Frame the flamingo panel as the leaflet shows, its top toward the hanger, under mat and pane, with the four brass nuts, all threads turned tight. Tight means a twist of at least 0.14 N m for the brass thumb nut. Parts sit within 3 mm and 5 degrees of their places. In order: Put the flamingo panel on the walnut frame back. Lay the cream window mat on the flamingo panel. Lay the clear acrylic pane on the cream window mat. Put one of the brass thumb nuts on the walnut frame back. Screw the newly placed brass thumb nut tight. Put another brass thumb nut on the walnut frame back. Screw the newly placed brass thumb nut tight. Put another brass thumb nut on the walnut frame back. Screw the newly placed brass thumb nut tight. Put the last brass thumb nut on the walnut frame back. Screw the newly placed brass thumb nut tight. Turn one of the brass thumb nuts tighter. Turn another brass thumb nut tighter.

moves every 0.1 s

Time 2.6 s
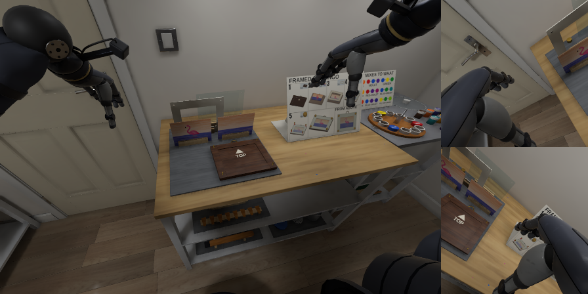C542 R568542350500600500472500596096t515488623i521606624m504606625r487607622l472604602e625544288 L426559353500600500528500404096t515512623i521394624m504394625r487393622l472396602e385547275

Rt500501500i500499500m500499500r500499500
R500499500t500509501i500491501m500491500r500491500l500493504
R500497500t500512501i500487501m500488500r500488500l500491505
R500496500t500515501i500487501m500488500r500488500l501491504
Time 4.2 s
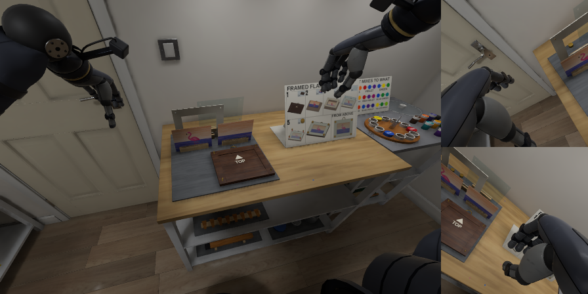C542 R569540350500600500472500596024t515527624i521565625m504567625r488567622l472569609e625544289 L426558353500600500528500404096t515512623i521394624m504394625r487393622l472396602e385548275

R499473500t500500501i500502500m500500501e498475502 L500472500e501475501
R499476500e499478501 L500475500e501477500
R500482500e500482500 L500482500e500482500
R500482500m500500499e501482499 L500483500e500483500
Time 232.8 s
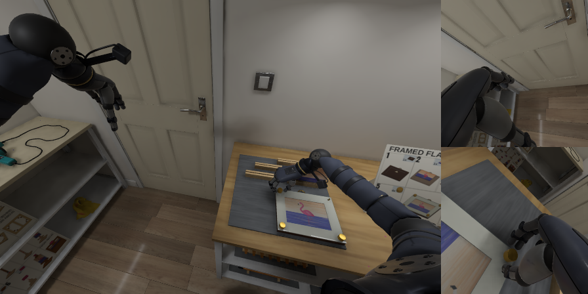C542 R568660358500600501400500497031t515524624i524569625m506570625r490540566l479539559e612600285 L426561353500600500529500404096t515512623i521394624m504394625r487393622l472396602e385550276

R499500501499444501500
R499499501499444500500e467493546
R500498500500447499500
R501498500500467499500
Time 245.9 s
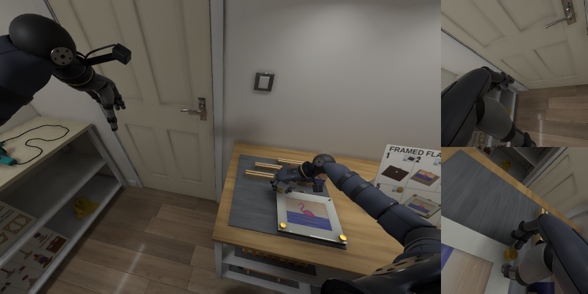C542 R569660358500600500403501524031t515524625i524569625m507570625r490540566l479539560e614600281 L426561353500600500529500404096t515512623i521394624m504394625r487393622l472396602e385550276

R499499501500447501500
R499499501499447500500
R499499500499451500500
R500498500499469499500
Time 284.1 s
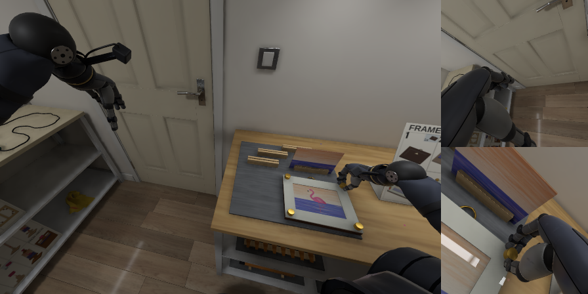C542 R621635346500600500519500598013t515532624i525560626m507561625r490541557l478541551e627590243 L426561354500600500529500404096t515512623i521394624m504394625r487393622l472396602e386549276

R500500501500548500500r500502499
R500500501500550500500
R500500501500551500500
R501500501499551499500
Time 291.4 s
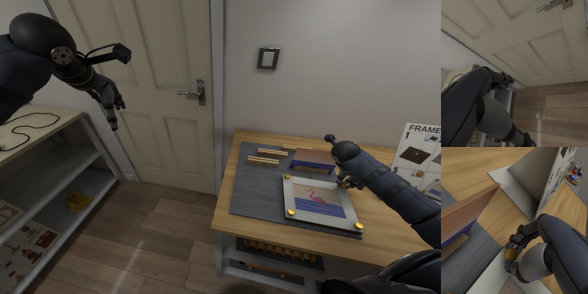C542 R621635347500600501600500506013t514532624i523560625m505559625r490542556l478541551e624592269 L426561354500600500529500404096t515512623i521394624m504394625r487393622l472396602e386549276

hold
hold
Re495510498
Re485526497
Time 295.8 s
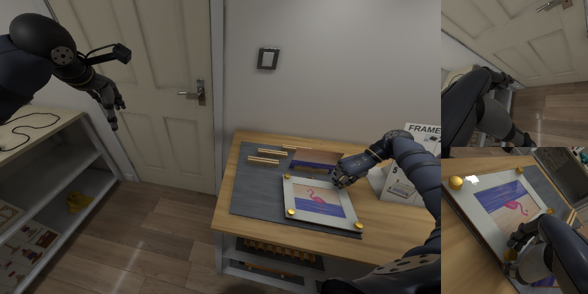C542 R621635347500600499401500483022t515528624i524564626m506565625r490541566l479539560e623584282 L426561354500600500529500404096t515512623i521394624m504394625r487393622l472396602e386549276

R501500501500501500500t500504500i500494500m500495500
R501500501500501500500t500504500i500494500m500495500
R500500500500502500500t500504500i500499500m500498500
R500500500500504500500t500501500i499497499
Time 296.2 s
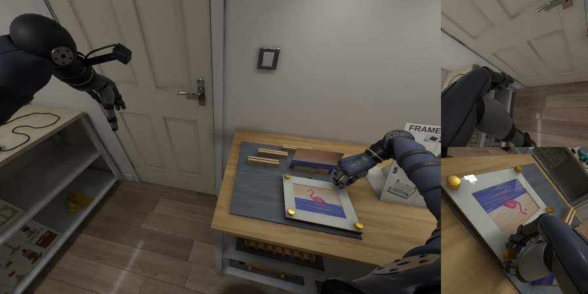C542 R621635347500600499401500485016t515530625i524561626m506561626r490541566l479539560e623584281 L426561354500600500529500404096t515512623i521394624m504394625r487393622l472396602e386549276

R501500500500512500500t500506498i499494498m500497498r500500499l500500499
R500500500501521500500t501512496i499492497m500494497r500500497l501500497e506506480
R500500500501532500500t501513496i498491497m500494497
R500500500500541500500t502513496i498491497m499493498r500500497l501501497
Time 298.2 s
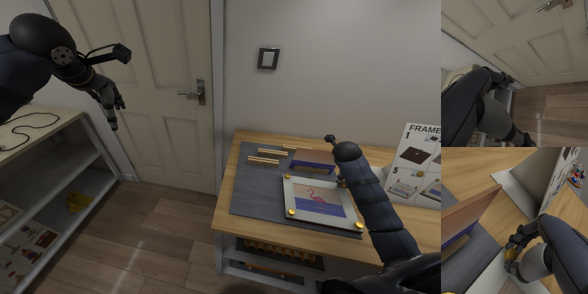C542 R621635347500600501600500506013t514531624i524559625m506559625r490542556l478541552e606615269 L426561353500600500529500404096t515512623i521394624m504394625r487393622l472396602e386549275

Rt504512496i498493498m500496498r500501499l500501499
R500499499499500500500t504509497i499494498m501498499
Rt503510497r500501500
Rt502508498i499495498m500498499
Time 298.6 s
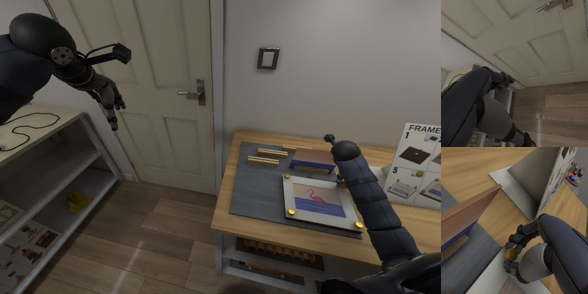C542 R621635347500600500600500506014t515531624i524559625m506560625r490543556l478542551e605615270 L426561354500600500529500404096t515512623i521394624m504394625r487393622l472396602e385549276

R500499500500499500500t500503500i499498500m499499500
R500499500500496500500t500499500i499501500m499500500
R499499500500487500500t500498500i500502500m500502500
R499499500500476500500t500497500i500503500m500503500
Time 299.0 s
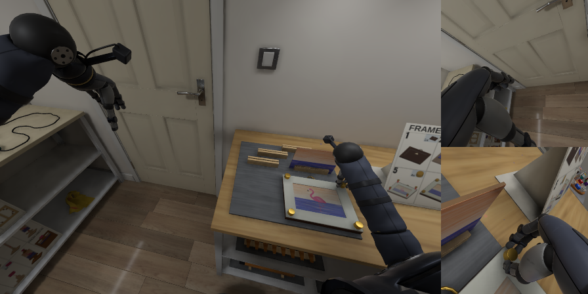C542 R621635348500600500598500520018t515529624i524562626m506561625r490543556l478542551e607614268 L426561354500600500529500404096t515512623i521394624m504394625r487393622l472396602e386549276

R499499499500464501500t500496500i500504500m500504500e518490468
R499500499500455501500t500495500i500508500m500508500r500499502l501498502
R500500499500451500500t500497500r500497504l501497504
R500500500500450500500m501504500r500499505l500498504
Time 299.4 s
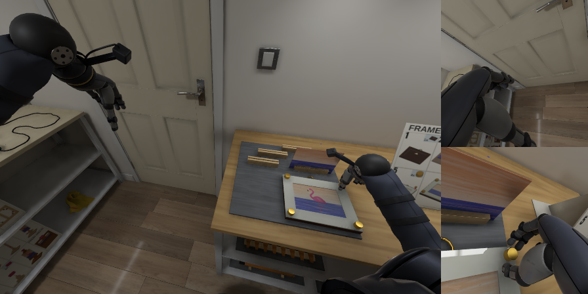C542 R621635348500600499565500576030t515524624i524569626m506569625r490541559l478540554e614609253 L426561354500600500529500404096t515512623i521394624m504394625r487393622l472396602e386549276

R500500500500449500500r500499503l500499503
R500500500501449500500r500500502l500501504
R501500500501450501500r500500502
R501500499500450501500r500500502l501500502
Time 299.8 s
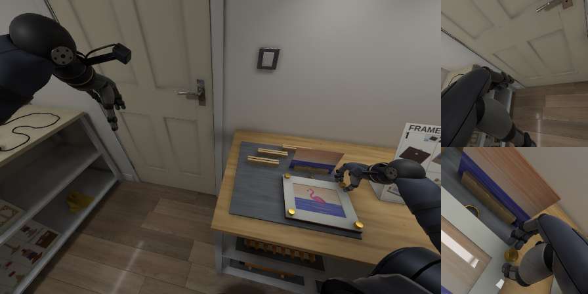C542 R621635348500600499495501600031t515524624i524570626m506569625r490541562l478540558e621600246 L426561354500600500529500404096t515512623i521394624m504394625r487393622l472396602e386549276

R501500500500450501500r500500502
R501500500501450501500r500500502l501499501
R500499500501449501500r500500502
R500500500500449501500r500500502l500500501
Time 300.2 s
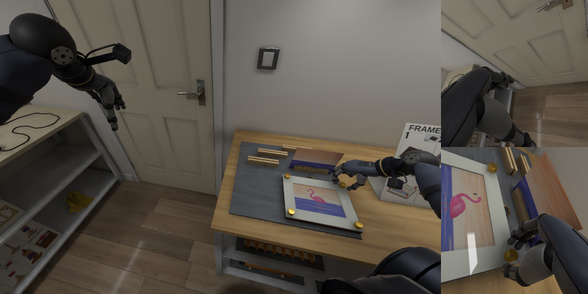C542 R621635348500600500428500569031t515524624i524570626m506569625r490541565l479539559e626592254 L426561354500600500529500404096t515512623i521394624m504394625r487393622l472396602e385549276

R500500501500449500500l500500501
R500500501500450500500
R501499500500454500500
R501499499500459500500
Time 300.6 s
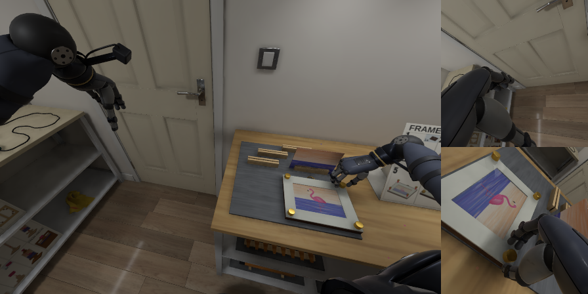C542 R621635348500600500400500505031t515524624i524570626m506569625r490541566l478539560e627582273 L426561354500600500529500404096t515512623i521394624m504394625r487393622l472396602e386549276

R501499499500467500500
R500499499500482500500
hold
hold
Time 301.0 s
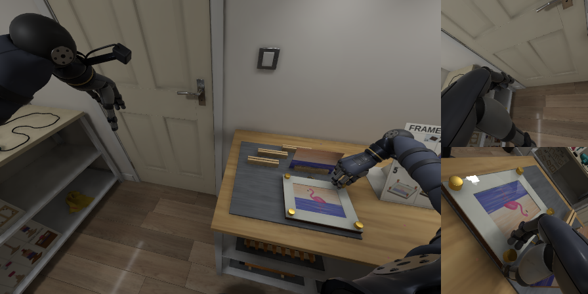C542 R621635347500600500402500482031t515524624i524570626m506569625r490541566l478539560e624581281 L426561354500600500529500404096t515512623i521394624m504394625r487393622l472396602e386549276

R500500500
hold
hold
Rt500505500i500494500m500495500
R500500500500501500500
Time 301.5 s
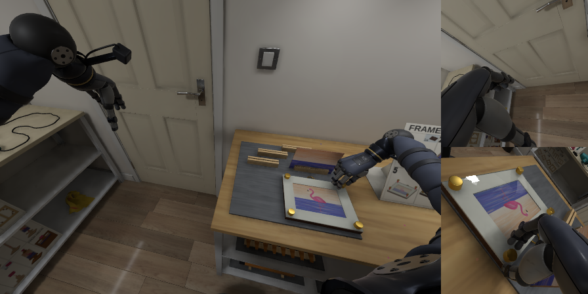C542 R621635348500600500402500482028t515525624i524569626m506568625r490541566l478539560e624581281 L426561354500600500529500404096t515512623i521394624m504394625r487393622l472396602e386549276

Rt500505500i500494500m500495500
R501501501t500504500i500494500m500495500
R501501501500501500500t500504500i500494500m500495500
Rt500498500i500493500m500495500
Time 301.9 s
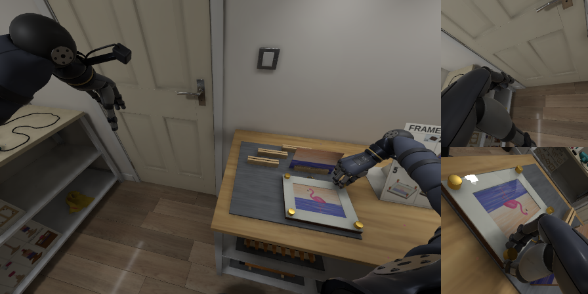C542 R621635348500600500401500483016t515530625i524561626m507562626r490541566l478539560e624581282 L426561354500600500529500404096t515512623i521394624m504394625r487393622l472396602e386549276

R500500500500502500500t500503499i499497499m500499499
R501500500500504500500t501509497i498496498m500497498r500500498l500500498
R501500500500512500500t502516495i498494497m499495497r500500497l501500497
R501500500500520500500t501514496
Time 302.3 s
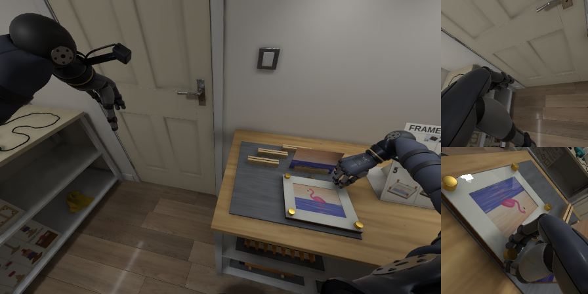C542 R621635348500600500400500492014t515532624i524560626m506561625r490541564l479539558e625581279 L426561354500600500529500404096t515512623i521394624m504394625r487393622l472396602e386549276

R500500500500528500500i499492497m500494497r500500497l501501497
R499500501500533500500m500494498r500500497e507507467
R499500501500537500500l500500498
R500499500500544499500t503513496r500500497l500500498
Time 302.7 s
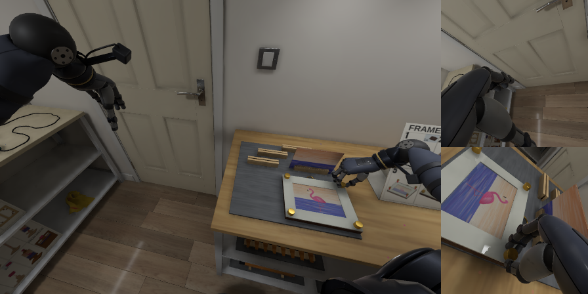C542 R621635348500600499408500539013t514532624i525559625m506560625r490540561l479540555e628584266 L426561354500600500529500404096t515512623i521394624m504394625r487393622l472396602e385549276

R501499500500549499500
R501499500501551500500r500501497l500501498
R500499500501551500500
R500499500500549500500e488523475
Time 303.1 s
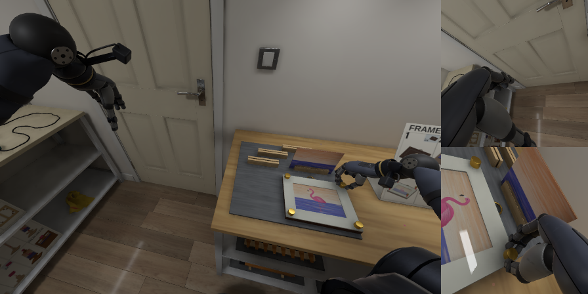C542 R621635348500600500458500591013t514532624i525559625m506560625r490541557l478541553e627591249 L426561354500600500529500404096t515512623i521394624m504394625r487393622l472396602e386549276

R500499500500549500500m500495498r500501499l500501498
R500499500500550500500e486522494
R500499500500551500500
R500499501500551500500r499501499
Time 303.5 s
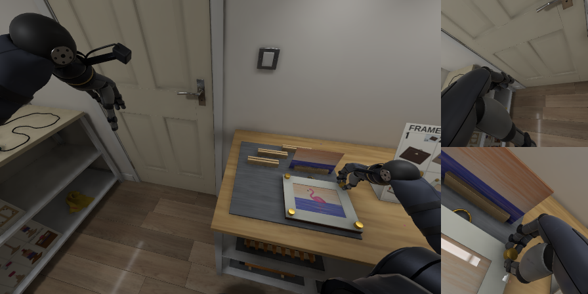C542 R621635348499600500531500595013t514532624i525559625m506560625r490542556l478542551e620601245 L426561354500600500529500404096t515512623i521394624m504394625r487393622l472396602e386549276

R500499501500551499500
R500499501499551499500e492510534
R501499500499552500500
R501499500499552500500e486508545
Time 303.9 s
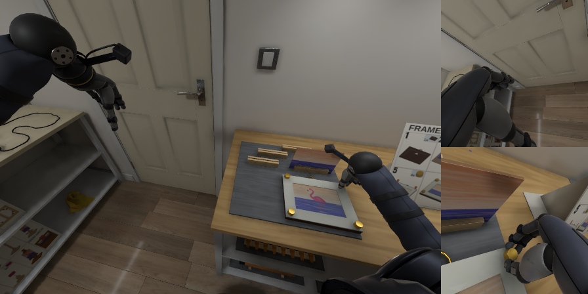C542 R621635348499600501588500548013t514532624i525559625m506560625r489543556l478542551e615608258 L426561354500600500529500404096t515512623i521394624m504394625r487393622l472396602e386549276

R500499500499546500500
R500499500499528499500
hold
hold
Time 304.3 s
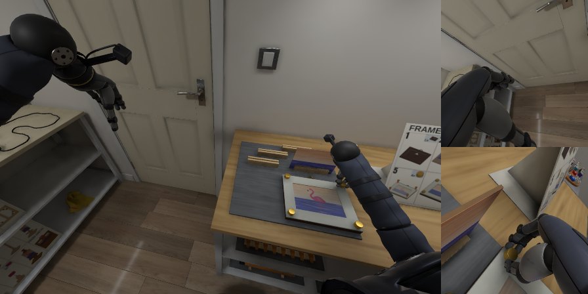C542 R621635348500600501600499506013t514532624i525559625m506560625r489543556l478542551e610610269 L426561353500600500529500404096t515512623i521394624m504394625r487393622l472396602e386549276

R501499499
hold
Rt504513497i498493498
R500499500499499500500t502506499i499497499m500498499
R500499500499497500500t500499500i500501500m500501500
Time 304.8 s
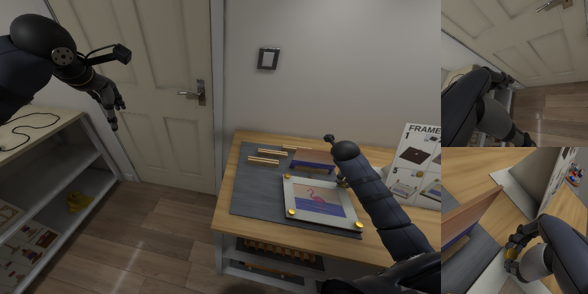C542 R621635348500600500600500507013t514531624i525559625m506560625r489543556l478542551e611610270 L426561354500600500529500404096t515512623i521394624m504394625r487393622l472396602e386549276

R500499500500490500500t500498500i500502500m500502500
R500499500500480500500t500497500i500503500m500503500
R500499499500468501500t500497500i500504500m500504500
R499499499500457501500t500494500i500508500m500507500r500499502l500499502
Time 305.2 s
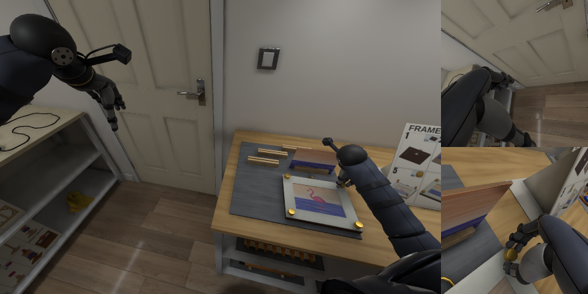C542 R621635348500600500594500535020t514528624i525563625m506564625r489543556l478542551e615608262 L426561354500600500529500404096t515512623i521394624m504394625r487393622l472396602e386549276

R499500499500452500500t500496500r500499504l500499503e518485460
R499500500501450500500t501498500i499504500r501497505l501498506
R500500500501449501500r500499506l501499504
R501499500500450501500l500500503
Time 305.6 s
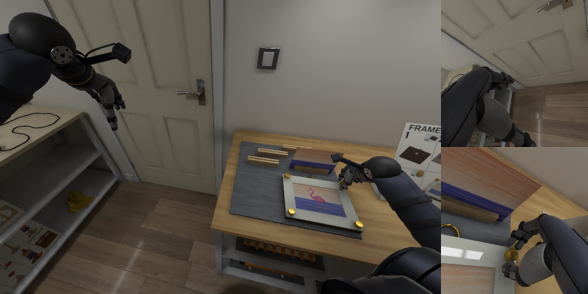C542 R621635348500600499545501589030t515524624i524569625m506569625r490540562l478540556e621601248 L426561354500600500529500404096t515512623i521394624m504394625r487393622l472396602e386549276

R501499499501451500500r500501503l500500502
R500500500501451500500r500500502
R501500500501452501500r500500502l501500501
R501500500500452501500l501500501
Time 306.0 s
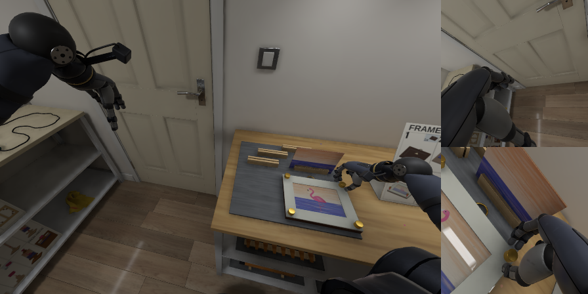C542 R621635348500600500475501597030t515524624i524569625m506569625r490540565l478540558e626592247 L426561354500600500529500404096t515512623i521394624m504394625r487393622l472396602e386549276

R500500500500451501500r500500501
R500500500500450501500l500499501
R500500500500451500500
R500500500500453500500
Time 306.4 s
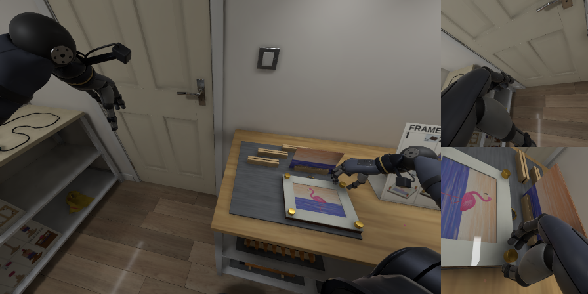C542 R621635348500600499416501555030t515524624i524569625m506569625r490540566l479539559e629585261 L426561354500600500529500404096t515512623i521394624m504394625r487393622l472396602e385549276

R500500500500456500500
R501499500500461500500
R501499499500465500500
R501499499500470500500
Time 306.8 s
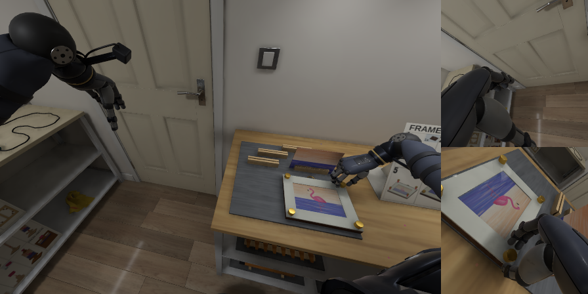C542 R621635348500600500400500498030t515524624i524569625m506569625r490540566l478539559e627578278 L426561354500600500529500404096t515512623i521394624m504394625r487393622l472396602e386549276

R500500500500482500500
hold
hold
hold
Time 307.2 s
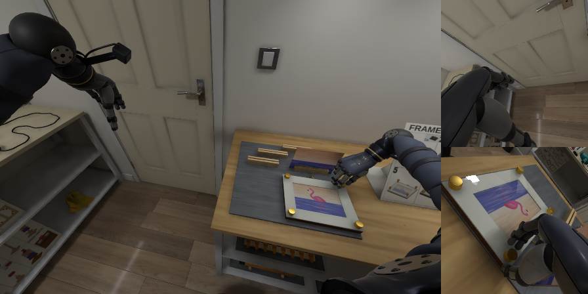C542 R621635348500600500402500482030t515524624i524569625m506569625r490540566l478539559e625579282 L426561354500600500529500404096t515512623i521394624m504394625r487393622l472396602e386549276

Rt500505500i500495500m500495500
R500500501
R500500501500501500500i500495500m500495500
Rt500504500i500495500m500495500
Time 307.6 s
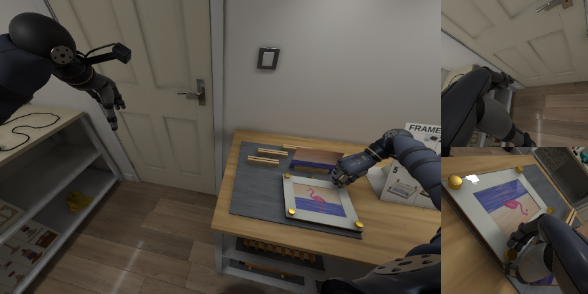C542 R621635348500600500402500483021t515529624i524564625m506565625r490540566l478539559e625580282 L426561354500600500529500404096t515512623i521394624m504394625r487393622l472396602e386549276

R500500500500501500500i500495500m500495500
R501500500500501500500t500499500i500495500m500495500
R501500500500502500500t500501500i500499500m500499500
R500500500500504500500t500507498i499497498m500498498r500500499l501500499
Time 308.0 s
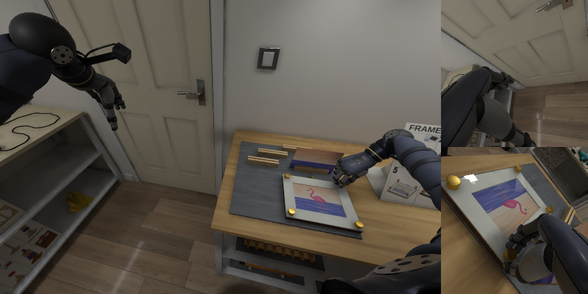C542 R621635348500600500401500485017t515529624i524561626m506561626r490540566l478539559e625580282 L426561354500600500529500404096t515512623i521394624m504394625r487393622l472396602e386549276

R501500500500512500500t501512497i499494498m500495498r500500497l501500497
R500500500500520500500t501514496i499493498m500494497
R500500500500526500500r500500497l501500497e507504474
R500500500500531500500m500494497r500500497
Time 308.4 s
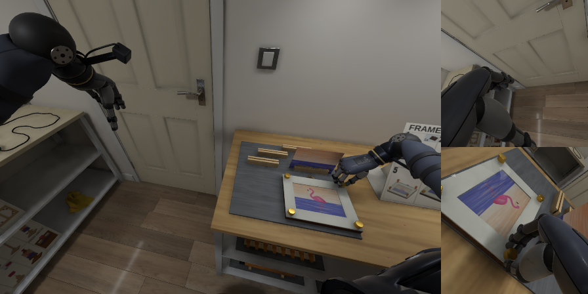C542 R621635348500600499401500511013t514532624i524560625m506560625r490540563l479539556e627579275 L426561354500600500529500404096t515512623i521394624m504394625r487393622l472396602e386549276

R500500500501534500500t502513496l501501498
R500500500501539500500t503513496i498494498r500500497l500500498
R500500500500546500500
R500500500500549500500r500501497l500500498
